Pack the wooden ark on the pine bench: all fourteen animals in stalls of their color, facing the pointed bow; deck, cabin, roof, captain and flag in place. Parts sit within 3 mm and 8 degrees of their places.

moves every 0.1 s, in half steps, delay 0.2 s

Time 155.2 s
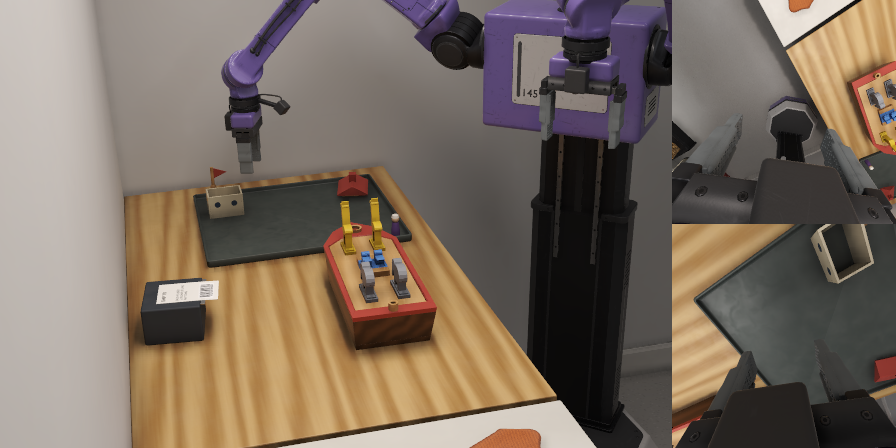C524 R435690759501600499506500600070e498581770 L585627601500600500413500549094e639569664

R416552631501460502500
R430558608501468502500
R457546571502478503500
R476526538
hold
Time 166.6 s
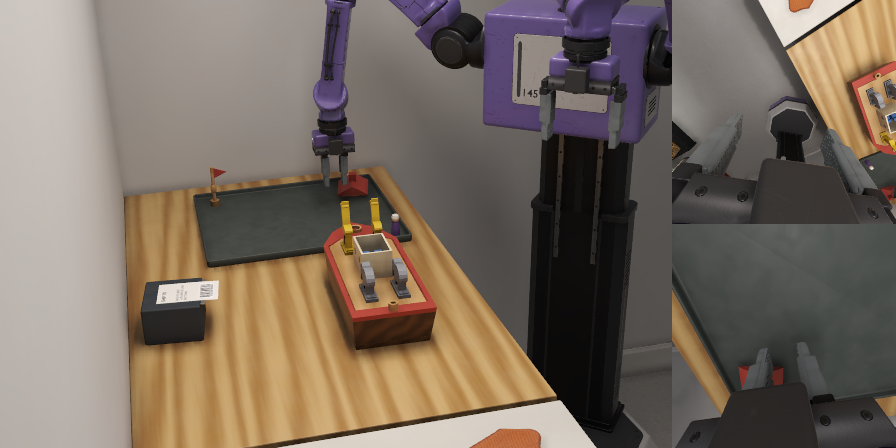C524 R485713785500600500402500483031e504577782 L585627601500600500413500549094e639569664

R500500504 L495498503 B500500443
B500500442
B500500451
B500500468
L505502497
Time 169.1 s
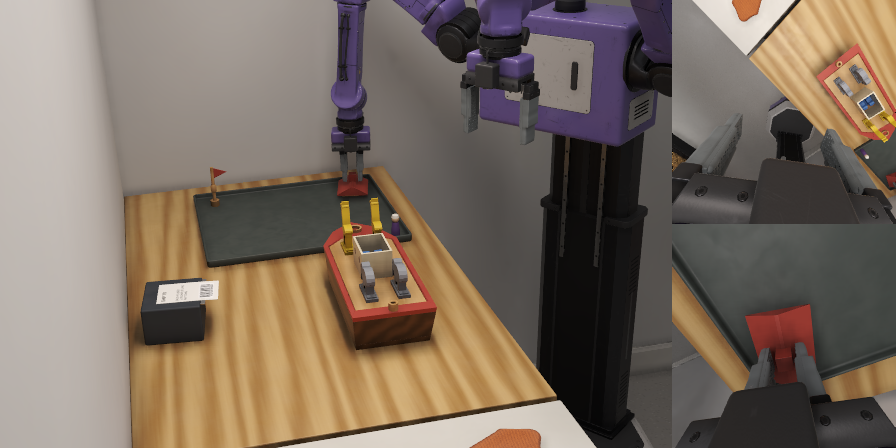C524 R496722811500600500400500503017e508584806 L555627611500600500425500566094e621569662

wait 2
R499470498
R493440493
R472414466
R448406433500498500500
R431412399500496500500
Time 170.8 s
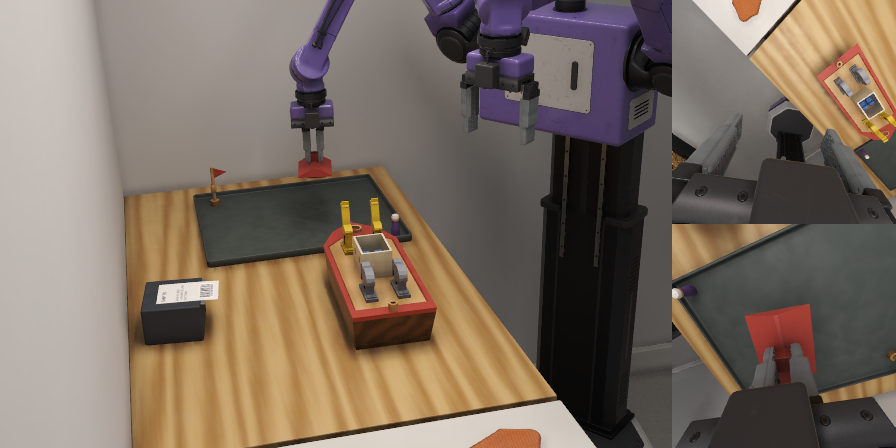C524 R474688757500600501400500496017e521564769 L555627611500600500425500566094e621569662

R510442337498492501500
R519442339
R525444337499494498500
R533450339499494498500
R540458340497492499500e535516434
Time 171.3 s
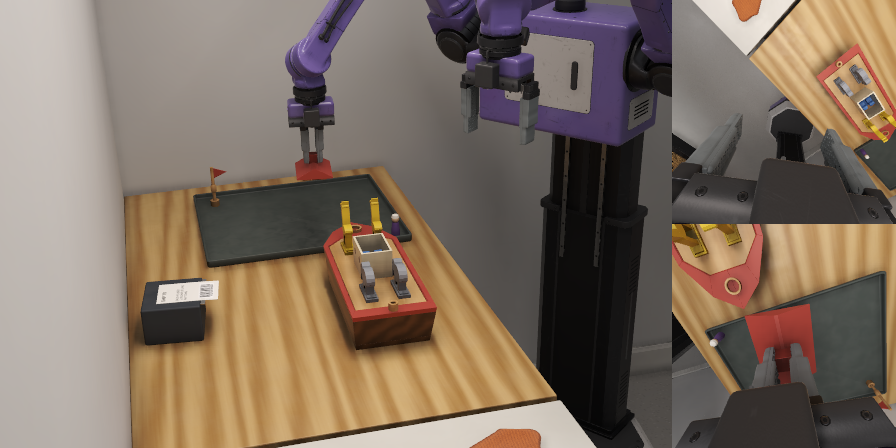C524 R477675722499600501400499491017e531563752 L555627611500600500425500566094e621569662

R549472339497492499500
R557484341497494499500
R567494342498494501500
R574504349498494501500
R578534363498494501500e509546438
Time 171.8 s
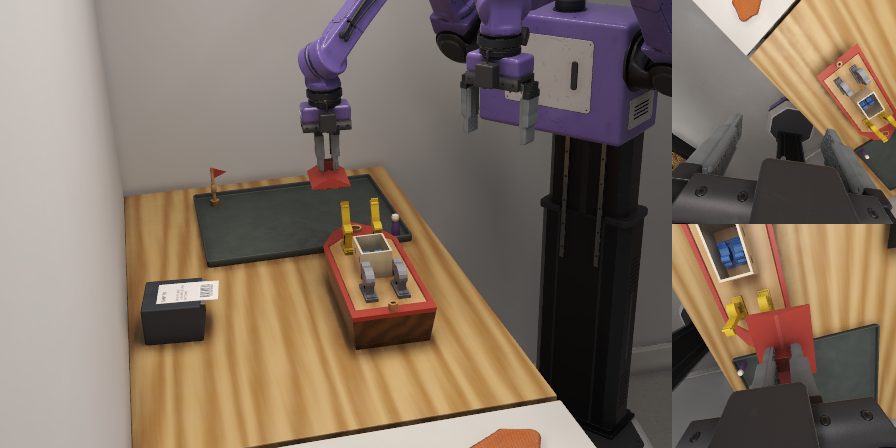C524 R487670689500600501401500486017e538568737 L555627611500600500425500566094e621569662

R576564383497494499500e488554446
R568588412e473556456
R553594437497496499500e472554461
R532570464e480538475
R515538482
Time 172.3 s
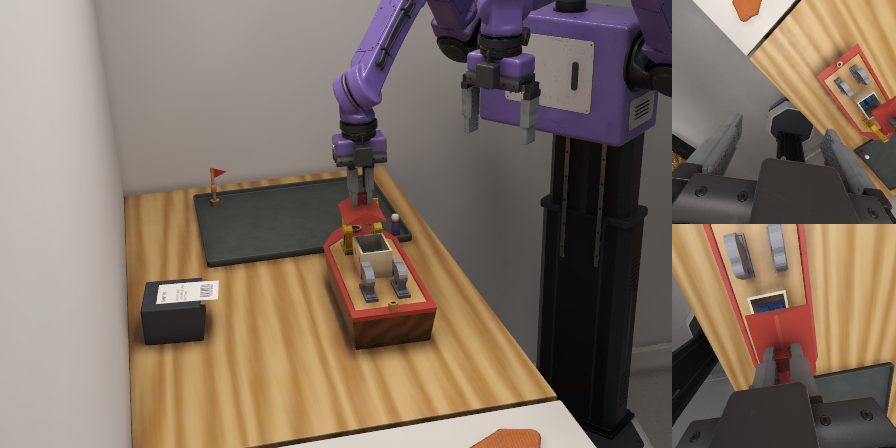C524 R501680668500600501402500482017e538577728 L555627610500600500425500566094e621569662

hold
hold
hold
hold
hold
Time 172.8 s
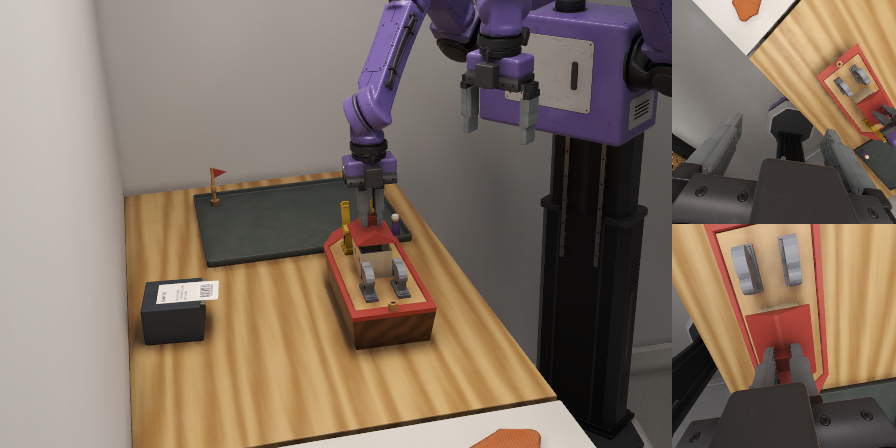C524 R504686664500600500402500482017e536582724 L555627611500600500425500566094e621569662

hold
hold
R498498501
hold
R498500501
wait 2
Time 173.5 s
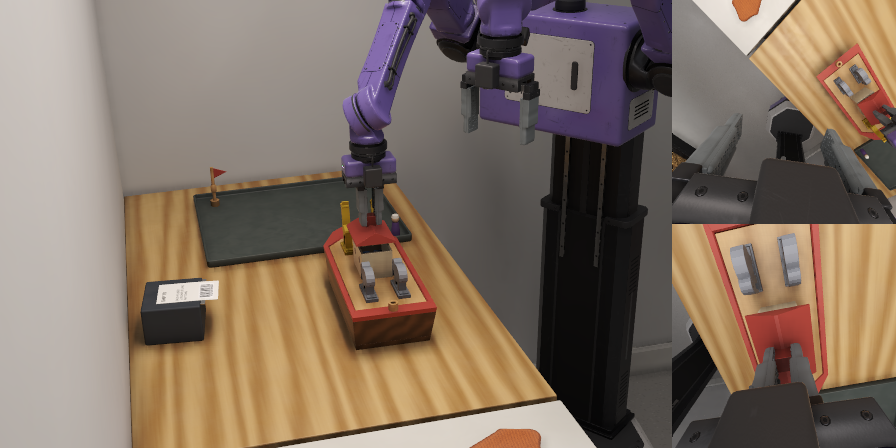C524 R504686664500600500402500482017e535582724 L555627611500600500425500566094e621569662

R504508502
R505516504
R505522504502500499500
R504520502
R500518500
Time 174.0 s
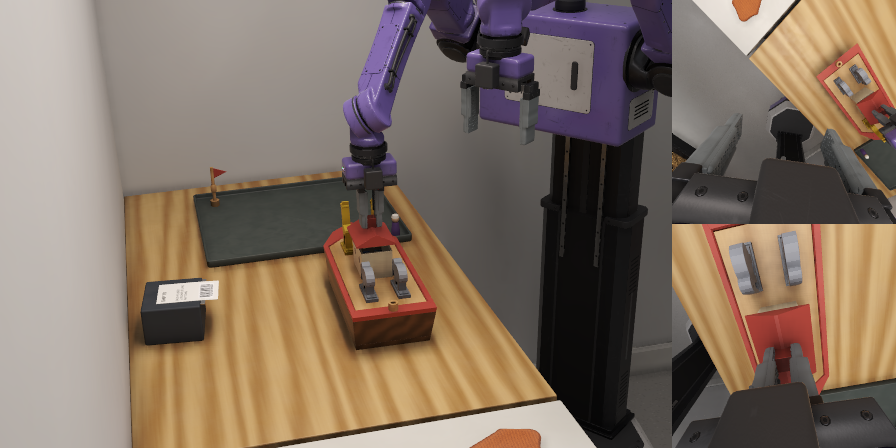C524 R504689665500600500402500482017e535582724 L555627611500600500425500566094e621569662

R500516500
hold
hold
hold
hold
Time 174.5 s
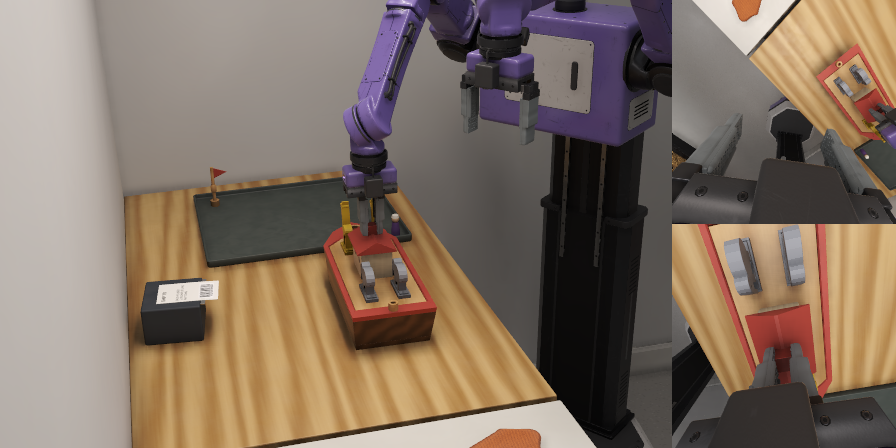C524 R504692665500600501402500482017e535584723 L555627611500600500425500566094e621569662

hold
R500502500500500500511
hold
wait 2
R500484500
R500454500
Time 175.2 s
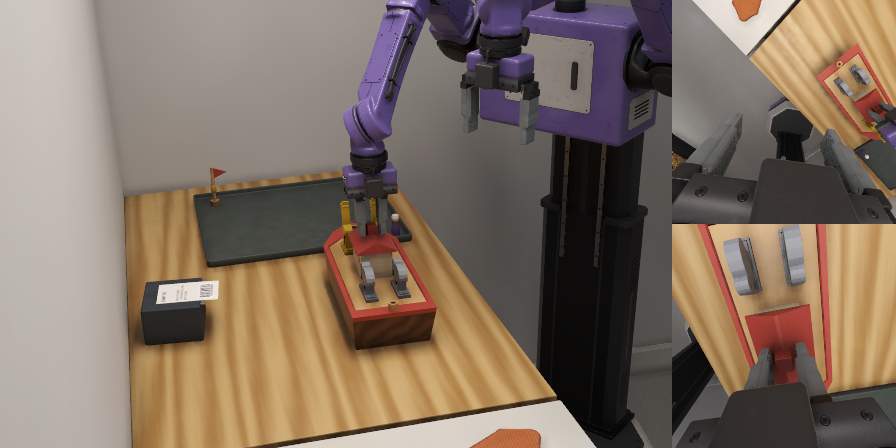C524 R504692665500600501402500482028e535584723 L555627611500600500425500566094e621569662

R505430523500502500500
R512420563500504500500
R522432609500508500503
R527452640500512500500
R530474660500514500500
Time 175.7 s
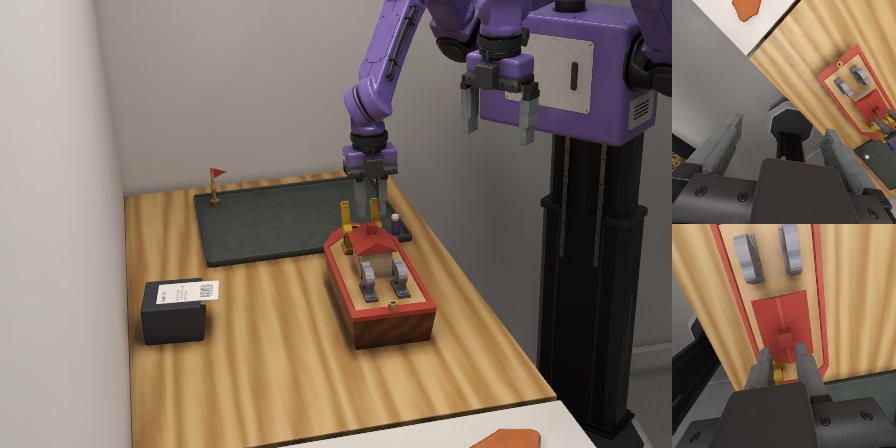C524 R505680672500600500401500484032e538574731 L555627610500600500425500566094e621569662

R531490666502514499500
R529518658502512499500
R528556642502510499500
R525594621502510499500
R520622602502508499500
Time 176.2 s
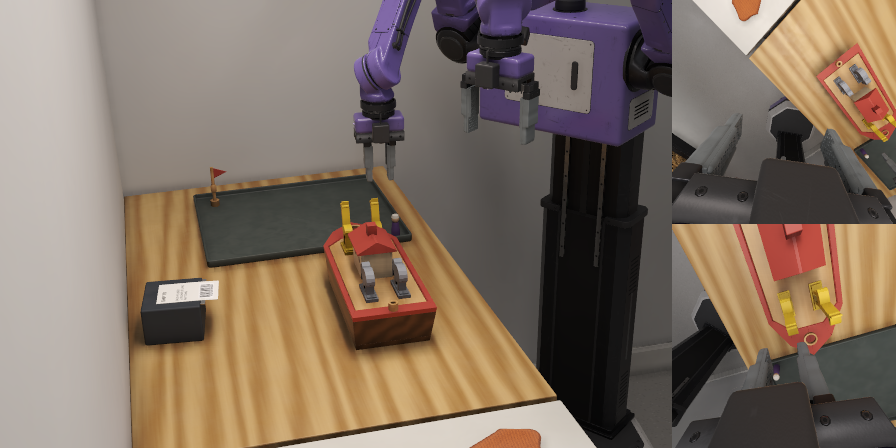C524 R511680704500600499400499493031e542561748 L555627611500600500425500566094e621569662

R515630587502508499500
R512626570
R510598550501504502500
R506558529
hold
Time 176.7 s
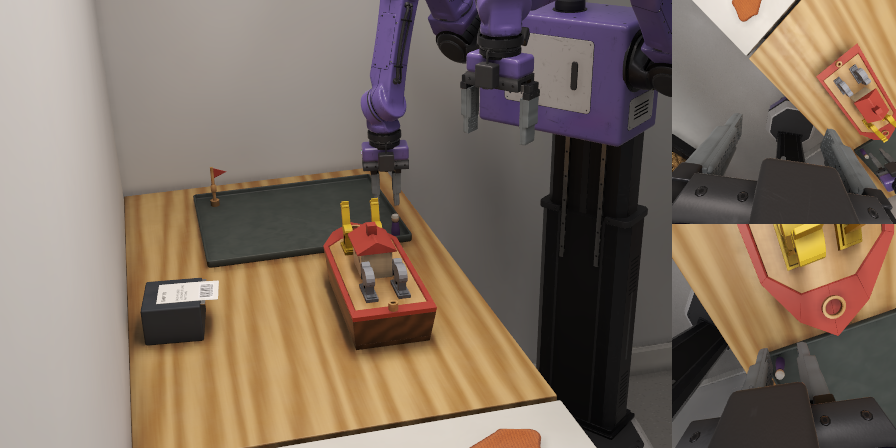C524 R514704721500600500400500497031e530569741 L555627611500600500425500566094e621569662

R502504503
hold
hold
B499500499
B493500489
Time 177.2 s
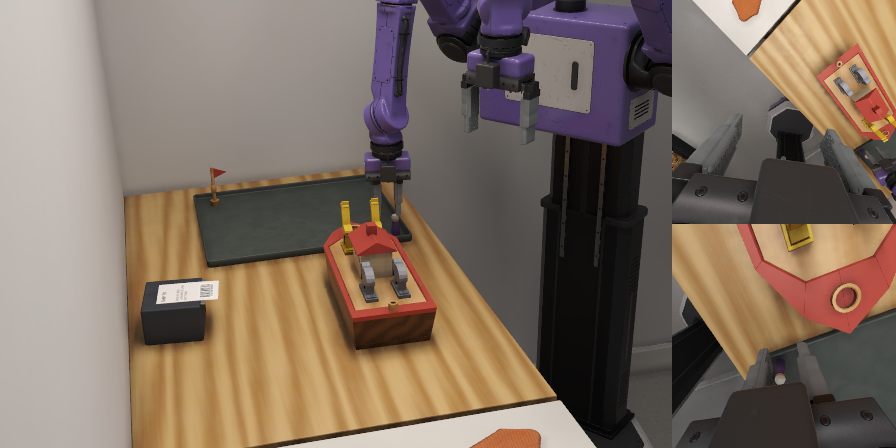C524 R514707723499600500400499498031e529571739 L555627611500600500425500566094e621569662

B483500474
L501496506 B474501461
R504498510 B474501461
B483500474
hold
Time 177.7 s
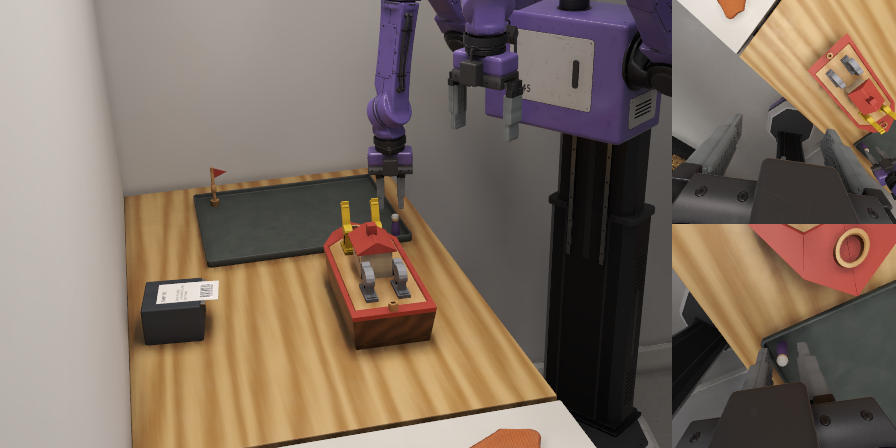C524 R518707738500600500400500507031e535571753 L548627623500600500431500572094e619569668

L497510483
hold
R499500494
hold
hold
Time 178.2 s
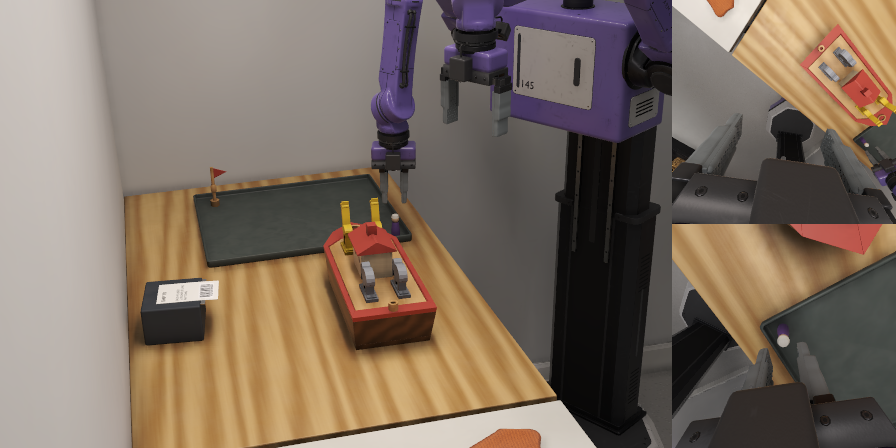C524 R519708740500600501400500508031e536571756 L547628624500600501432500573094e619569669

hold
hold
hold
hold
hold
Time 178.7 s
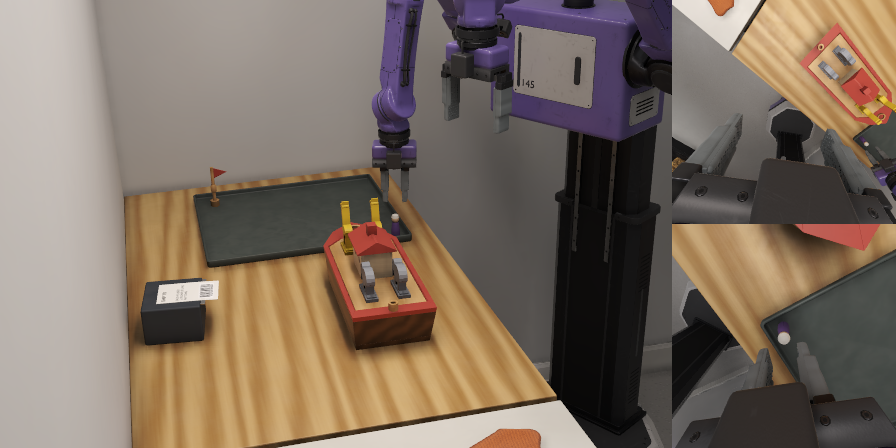C524 R519707741500600500400500508031e536571756 L548627625500600500432500573094e619569669

R502502503
R501524502
R500550500
R498570501499500498500
R498576501
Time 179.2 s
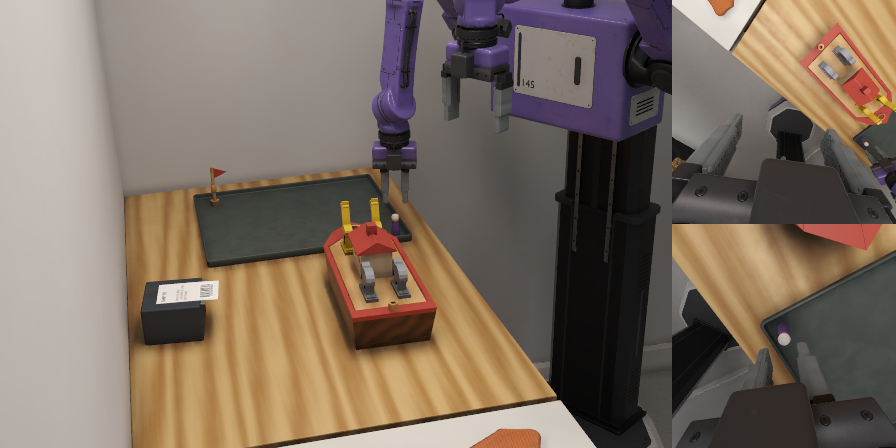C524 R519710741500600500400500508031e534574754 L548627625500600500432500573094e619569669

R499564503
R501550502
R501532502
R503518501
R502508499
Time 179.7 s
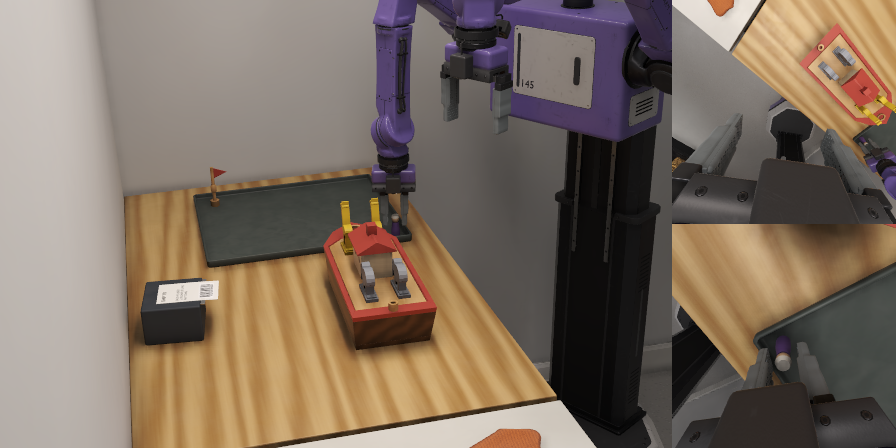C524 R519722741501600500400501509031e527583750 L548627625500600500432500573094e619569669

hold
hold
R500500500500500500469
hold
hold
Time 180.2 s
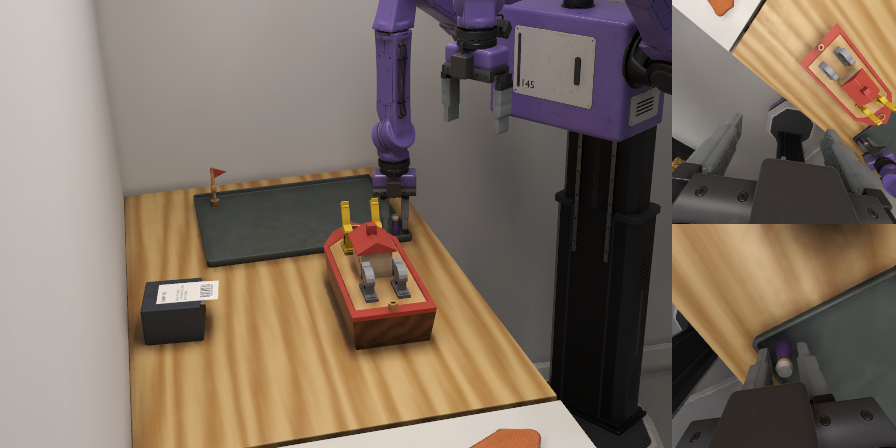C524 R519724741500600500400500508025e526585748 L548627625500600500432500573094e619569669

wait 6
R503500501
hold
hold
hold
hold
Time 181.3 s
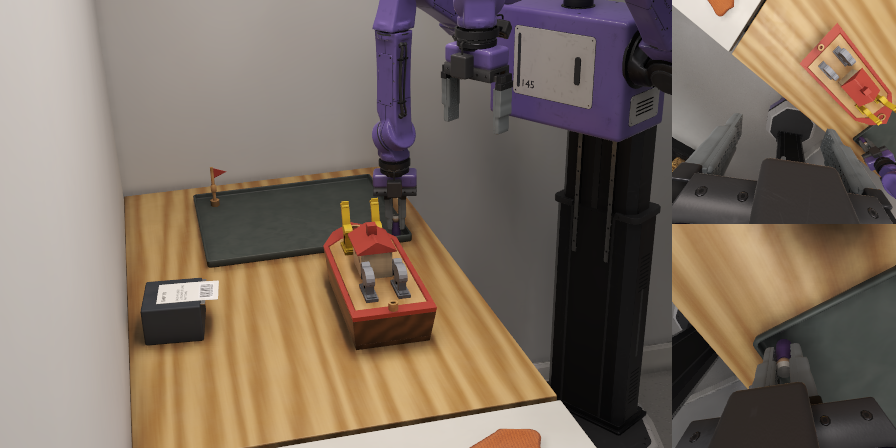C524 R519724741500600500400500508017e526585748 L548627625500600500432500573094e619569669

R500472500
R495442496
R480410475500494500500
R464394452500488500500
R445386428500482500500
R432392412500478500500
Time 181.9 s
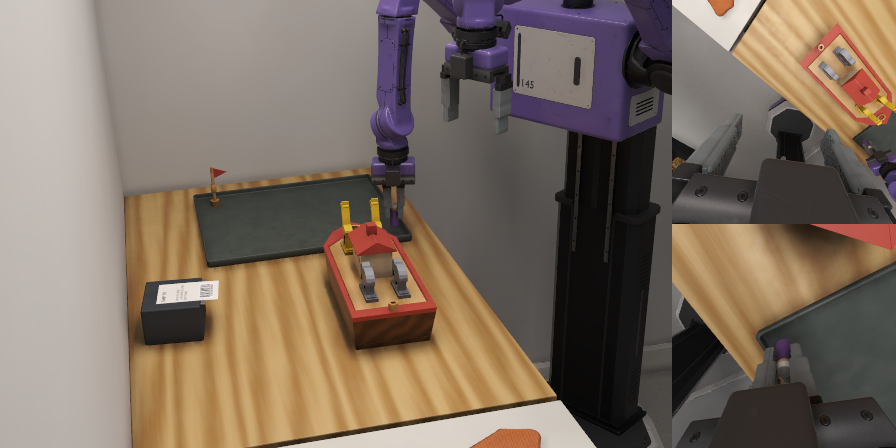C524 R517712738500600500400500506017e532576753 L548627625500600500432500573094e619569669

R420420399500474500500
R412454390500472500500
R417494394500472500500
R428518408500476500500
R454522439498484501500
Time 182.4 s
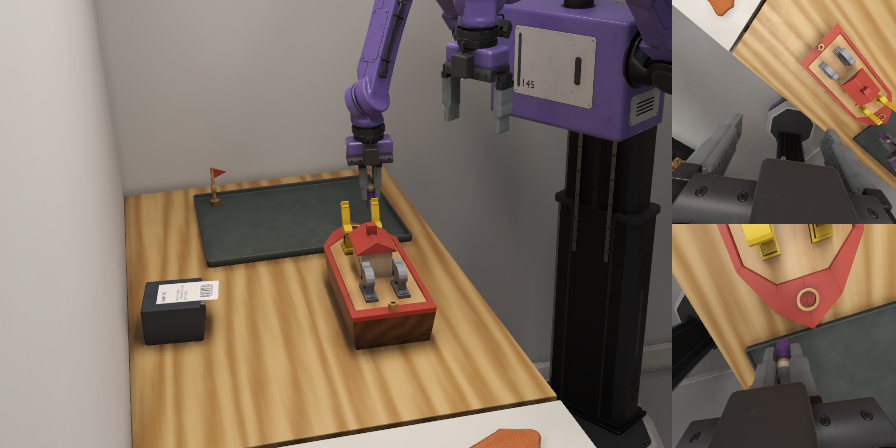C524 R502697718500600500401500488017e533574755 L548627625500600500432500573094e619569669

R477514470
hold
R500500500
hold
hold
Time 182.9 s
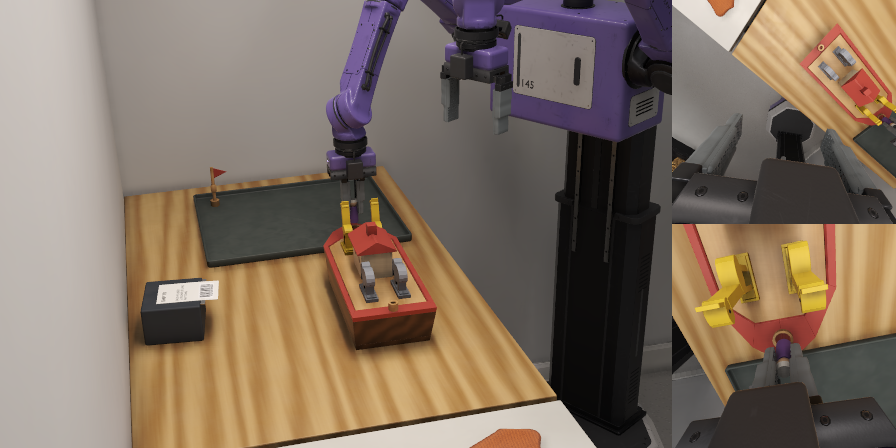C524 R496700711500600499402500481017e529580752 L548627625500600500432500573094e619569669

hold
hold
R500500500
R500500500
hold
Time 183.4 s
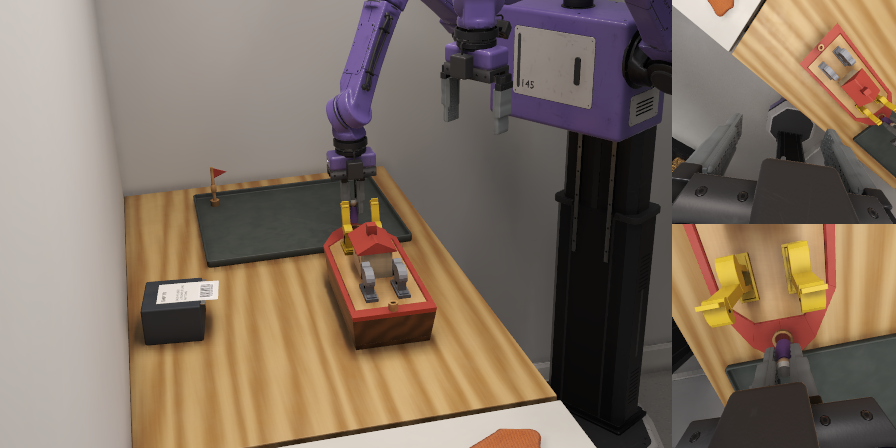C524 R496700710500600499402500481017e529580752 L548627625500600500432500573094e619569669

hold
R501510497
R501518497502500499500
R502522499
R502522499
R500518500
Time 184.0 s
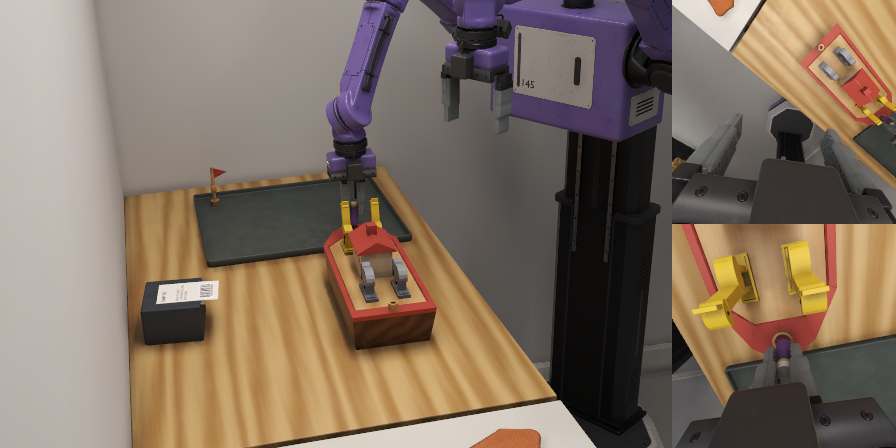C524 R496702710500600500402500481017e528581750 L548627625500600500432500573094e619569669

R500516500
R500512500
R500512500
hold
hold
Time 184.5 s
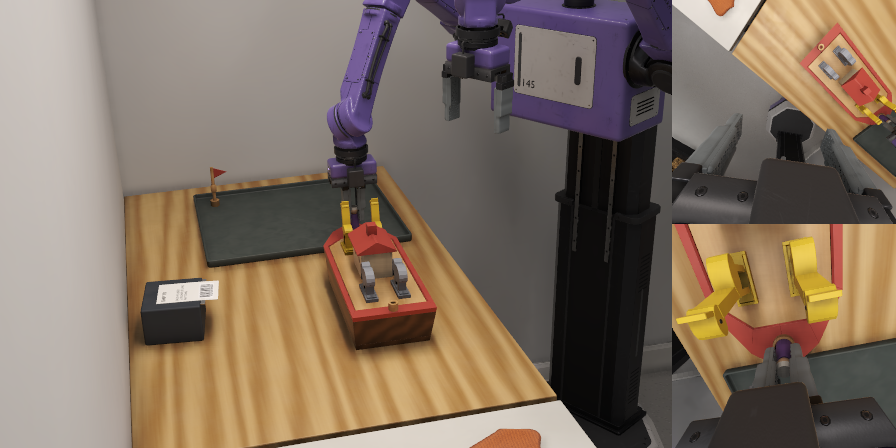C524 R496705710500600500402500481017e527583749 L548627625500600500432500573094e619569669

hold
R500502500500500500513
hold
hold
hold
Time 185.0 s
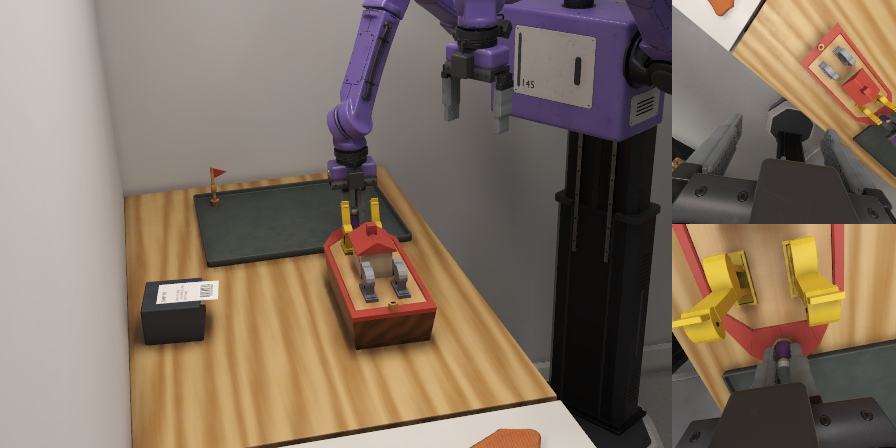C524 R496705710500600500402500481030e527583749 L548627625500600500432500573094e619569669

R500496500
R500476500
R500452500
R500422500e531452523
R501402502500500500497
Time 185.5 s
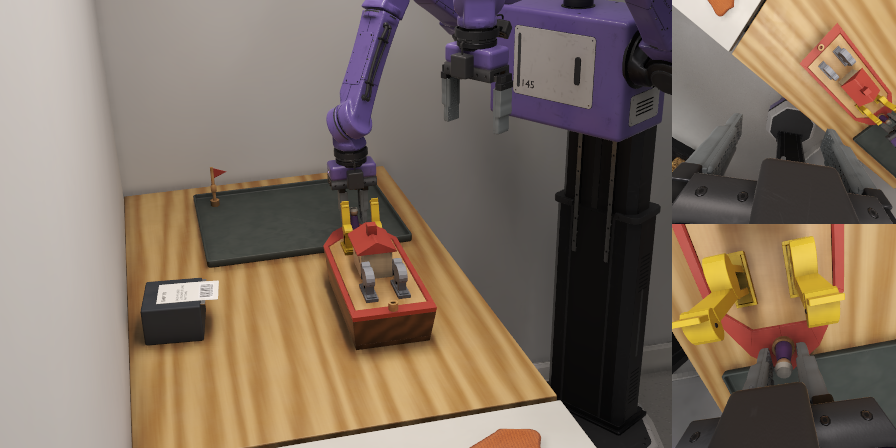C524 R496704710501600500402501481030e528582750 L548627625500600500432500573094e619569669

R501394502
R503402501
R502432499
hold
hold
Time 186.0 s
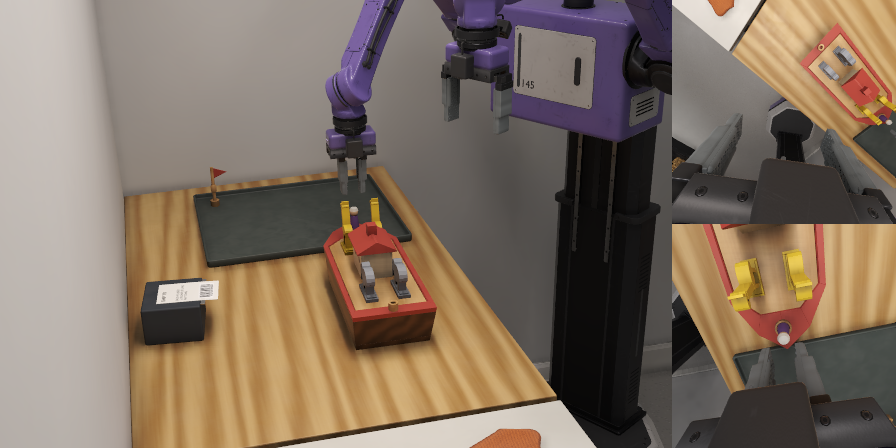C524 R496685710500600500402500481027e535571757 L548627625500600500432500573094e619569669

hold
hold
hold
hold
hold
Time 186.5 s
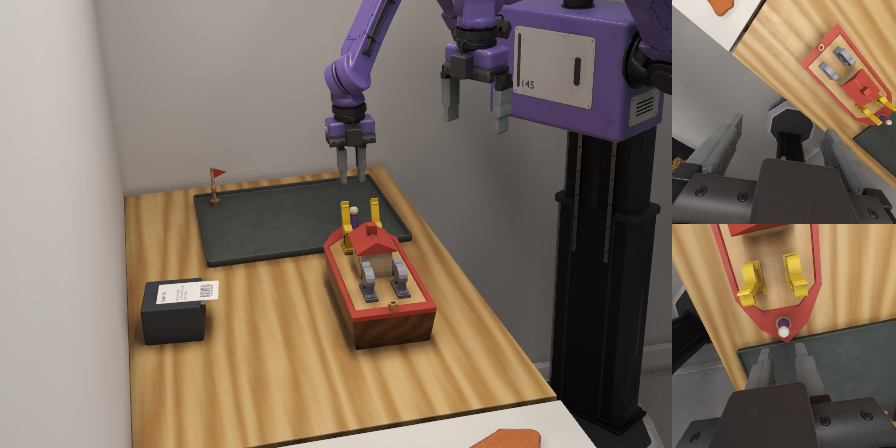C524 R496682710501600500402501481027e535570758 L548627625500600500432500573094e619569669

hold
B501500501
B507500510
B518500527
L500502496 B530501549
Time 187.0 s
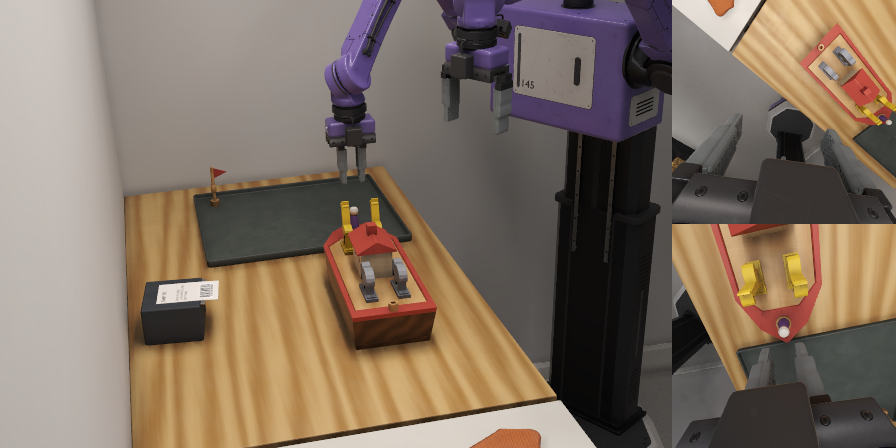C524 R496682709500600500402500481027e535570757 L548627625500600500432500573094e619569669

R495504489 B539503566
L500508484 B543503572
B541503567
B534503557
B523502541
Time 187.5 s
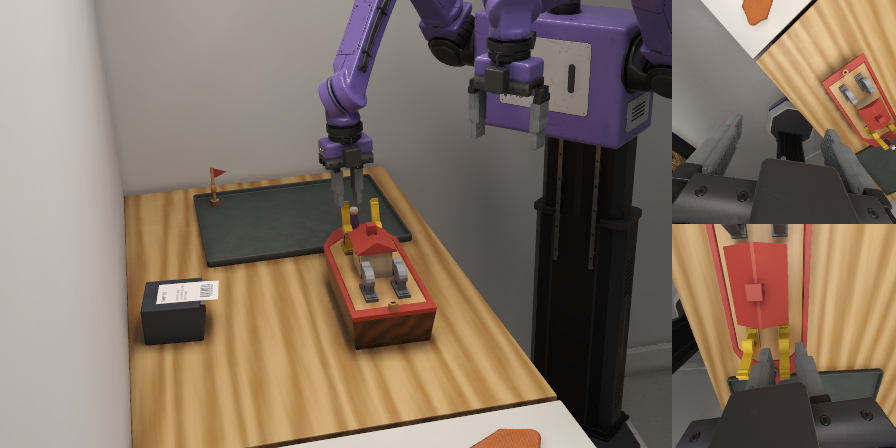C524 R494683671501600501407501463027e524571726 L561628598500600500420500559094e623569656

R503494512 B511501519
L500494512
R499498510 L496496509
hold
hold
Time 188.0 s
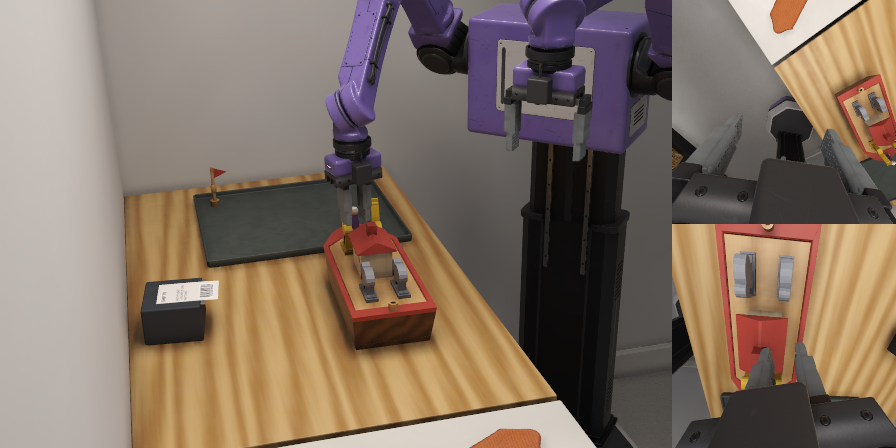C524 R497682658500600500410500456027e522571714 L569627590500600500415500553094e627569652

hold
hold
hold
R499498503
hold
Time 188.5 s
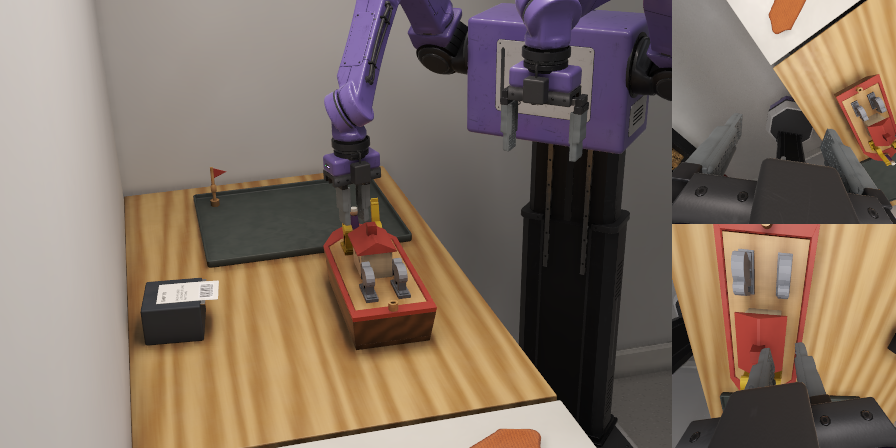C524 R496682659500600500410501457027e522570715 L568627590500600500415500553094e626569652

hold
hold
hold
R482500528500510500500
R460498557500522500500
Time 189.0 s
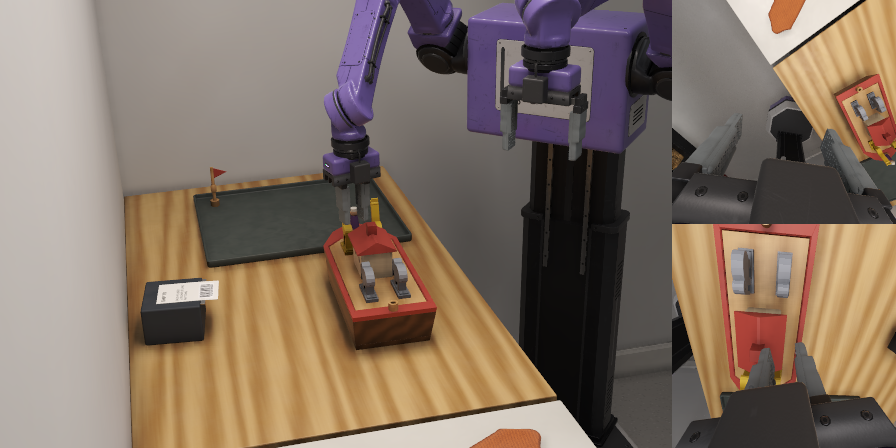C524 R496682659500600500410501457027e522570715 L568627590500600500415500553094e626569652

R435498596500536500500
R417498621500546500500
R407498639500554500500
R402498646500556500500
R401502649500558500500
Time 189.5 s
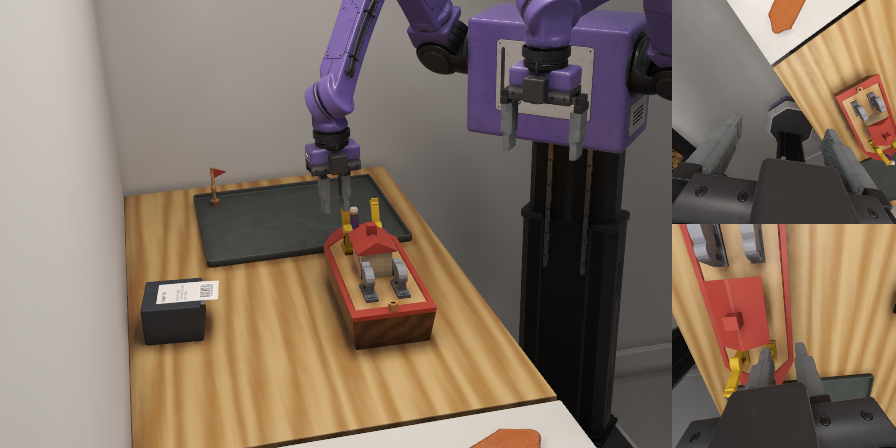C524 R483682677501600500402501479027e518567724 L568627591500600500415500553094e626569652

R402506651502558499500
R404512650503558501500
R404516650503556501500
R405518652503556501500
R405518652501556502500
